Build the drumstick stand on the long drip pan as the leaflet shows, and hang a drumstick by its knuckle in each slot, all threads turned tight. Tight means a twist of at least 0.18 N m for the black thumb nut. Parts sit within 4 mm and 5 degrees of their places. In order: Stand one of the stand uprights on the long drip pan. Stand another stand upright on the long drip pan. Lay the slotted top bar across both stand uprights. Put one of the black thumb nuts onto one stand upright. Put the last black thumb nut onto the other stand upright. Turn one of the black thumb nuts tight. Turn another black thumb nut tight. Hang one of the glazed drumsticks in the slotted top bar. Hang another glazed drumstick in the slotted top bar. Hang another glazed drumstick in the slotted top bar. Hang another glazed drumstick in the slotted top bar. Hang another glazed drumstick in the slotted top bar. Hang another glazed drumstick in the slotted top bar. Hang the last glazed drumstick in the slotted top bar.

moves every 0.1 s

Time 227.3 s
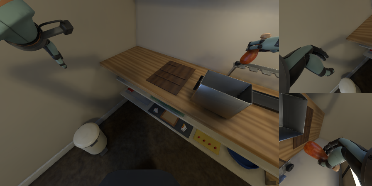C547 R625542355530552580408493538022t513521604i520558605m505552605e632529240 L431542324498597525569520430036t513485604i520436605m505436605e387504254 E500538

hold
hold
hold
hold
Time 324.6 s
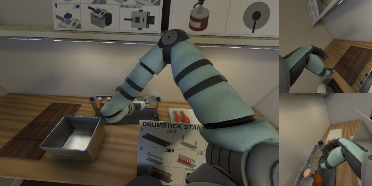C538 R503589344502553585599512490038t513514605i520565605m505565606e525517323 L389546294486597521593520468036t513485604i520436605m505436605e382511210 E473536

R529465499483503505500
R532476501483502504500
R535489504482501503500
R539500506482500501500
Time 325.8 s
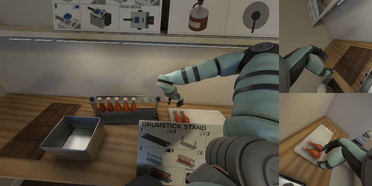C538 R554603352497598519599505487038t513514605i520565605m505565606e588523318 L388547294486597521593520468036t513485604i520436605m505436605e381511210 E473536

R545527510482496499500e517521497
R544527510483497499500e512519499
R544527510483497500500e505518503
R542526510483497500500e500517506
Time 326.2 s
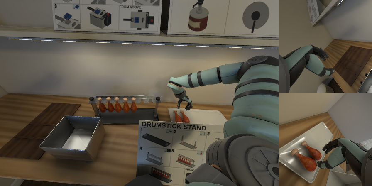C538 R577618357497599487600502492038t513514605i520565605m505565606e594531317 L388546294486597521593520468036t513485604i520436605m505436605e381511210 E473536

R534521508486497499500e495513508
R524515505491498499500
R513508503495499500500
R505502500
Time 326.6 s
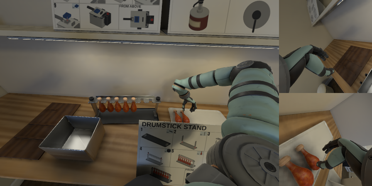C538 R586624359498596473600500494038t513514605i520565605m505565606e592536320 L389546294486597521593520468036t513485604i520436605m505436605e381510210 E473536

hold
hold
hold
hold
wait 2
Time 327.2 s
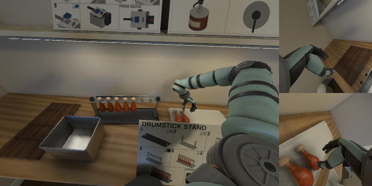C538 R586624359498596474600500494038t513514605i520565605m505565606e592536320 L389546294486597521593520468036t513485604i520436605m505436605e381510210 E473536

R499498499
R498498498
hold
hold
hold
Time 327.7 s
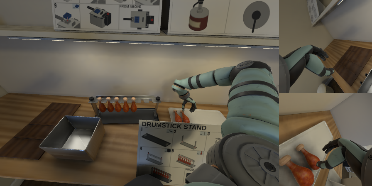C538 R586624359498596474600500494038t513514605i520565605m505565606e592536320 L389546294486597521593520468036t513485604i520436605m505436605e381510210 E473536

R500508499
R501519499
R501525500
R500526500
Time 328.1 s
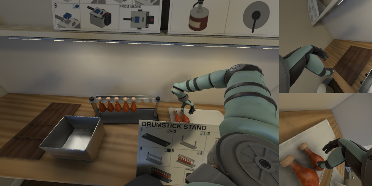C538 R586631359498596474600500494038t513514605i520565605m505565606e590540323 L389546294486597521593520468036t513485604i520436605m505436605e381510210 E473536

R500522499500499500500
R500517498t500504500i500497500m500496500
R500512498t500506500i500495500m500494500
R500507498i500495500
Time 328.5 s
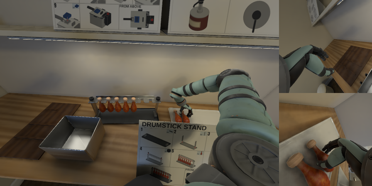C538 R586640359499596473600500495033t513517605i520562605m505562606e588545325 L389546294486597521593520468036t513485604i520436605m505436605e381510210 E473536

R500503499t500505500i500494500m500499500
Rt500500499i500494500
Ri500494500
Rt500499500i500494500
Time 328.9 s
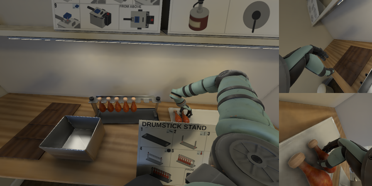C538 R586641359499596473600500495028t513519605i520557606m506562606e587546325 L389546294486597521593520468036t513485604i520436605m505436605e382510210 E473536

Rt500503500i499498500m500497499
Rt501509499i499498499m500495499
Rt501512498i499498499
Ri499497499m500496499
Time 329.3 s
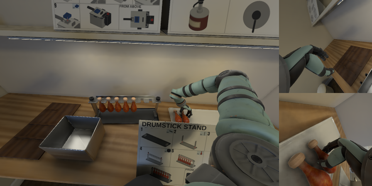C538 R586642359499596473600500495026t513519605i520555606m506560605e587546325 L389546294486597521593520468036t513485604i520436605m505436605e381510210 E473536

Rt501511497i499495498m500495498
Rt501512497i499494498m499493498
hold
Rt500513497i500493498m499492498
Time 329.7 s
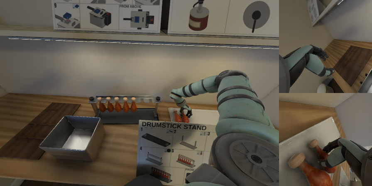C538 R586642359499596473600500495023t513521604i520555605m505559605e587546325 L389546294486597521593520468036t513485604i520436605m505436605e381510210 E473536

R499497498t500514496i499492498
R499493498
R500487499t500515496i499493498
R499478499m500492497
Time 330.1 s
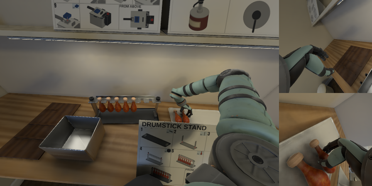C538 R586639359499596473600500495023t513521604i520554605m505559606e588544324 L389546294486597521593520468036t513485604i520436605m505436605e381510210 E473536

R497470498502501499500t501515496
R490466497505501499500t501517496i499492498m500491497
R481464495509501498500t501518495
R472463493513502497500t501519495i499491498m500490497
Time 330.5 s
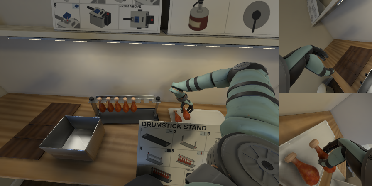C538 R581625358500598482600499494022t513521604i520554605m505559605e592536320 L389546294486597521593520468036t513485604i520436605m505436605e381510210 E473536

R466463492516503497500
R463464491517503496500
R462464491518502496500
R462464491518503496500
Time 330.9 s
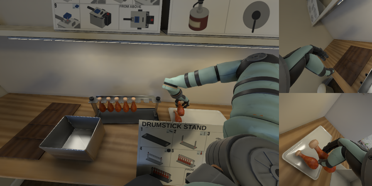C538 R566610355505600508599496490022t512522604i520553605m506559606e591529318 L389546294486597521593520468036t513485604i520436605m505436605e381510210 E473536

R462464491518503496500
R462464491518503497500
R462464492518503497500
R462464492518503496500
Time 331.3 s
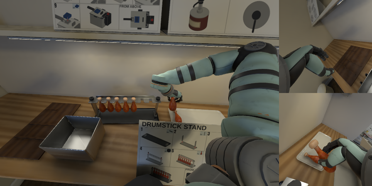C538 R550594353510593535599495484022t512522604i520553605m506559606e582522321 L389546294486597521593520468036t513485604i520436605m505436605e382510210 E473536

R462465491518502496500
R462468491518502496500
R462473491518503496500e450477503
R463484491518503496500e444481502
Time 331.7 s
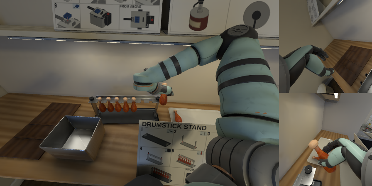C538 R535582350516581557598495480022t512522604i520553605m506559606e564512323 L389546294486597521593520468036t513485604i520436605m505436605e382510210 E473536

R464496491518502496500e440491502
R465511491518502496500t503518494m499490496e435503503
R466524491518502495500e432517504
R468534491517502495500e431530502
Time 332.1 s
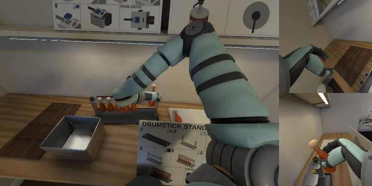C538 R518584347525557578596494474022t513522604i520553605m505559605e535513324 L389546294486597521593520468036t513485604i520436605m505436605e382511211 E473536

R470540492516501496500e437539499
R477541494512501497500e451543498
R484540497508500498500e462541496
R493536501504500499500e477534499
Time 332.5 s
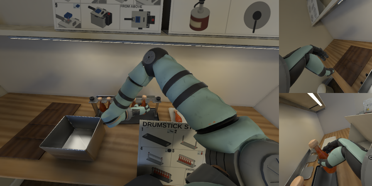C538 R507602345530539587595494470022t513522604i520553605m505558605e513531323 L389547294486597521593520468036t513485604i520436605m505436605e382510210 E473536

R499531503
R502522503500499501500
R502513502
R502505501
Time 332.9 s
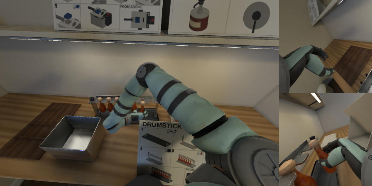C538 R506613346529538588595494471022t513522604i520553605m505558605e509540323 L389546294486597521593520468036t513485604i520436605m505436605e382510210 E473536

R501500500
hold
hold
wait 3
R502499500
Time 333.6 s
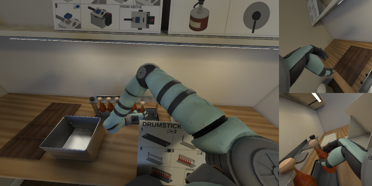C538 R506613347529538588595494471022t513522604i520553605m505558605e509541324 L389547294486597521593520468036t513485604i520436605m505436605e382511210 E473536

R503499500
hold
hold
hold
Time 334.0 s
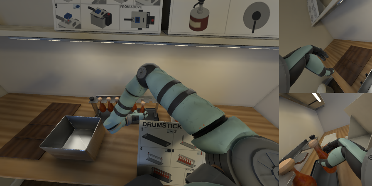C538 R507613347529538588595494471022t513522604i520553605m505558605e510541324 L389547294486597521593520468036t513485604i520436605m505436605e382511210 E473536

R501498508502498499500
R501499516503496498500
R501499520502497499500
R501500520
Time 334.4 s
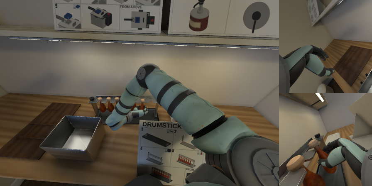C538 R506613354527535590596493474022t513522604i520553605m505558605e510541324 L389547294486597521593520468036t513485604i520436605m505436605e382511210 E473536

R501501518502499500500
R502502514504499500500
R501504508507499501500t501518495i498491497
R501504504508499501500
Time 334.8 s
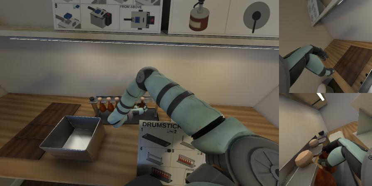C538 R506615360526528593597496475022t514521604i520553605m505558605e509544324 L389547294486597521593520468036t513485604i520436605m505436605e382511210 E473536

R501502501505500500500
Rt499514497i499493498m500493498
Rt500505499i500498499m500498499
Rt500499500i500501500m500501500
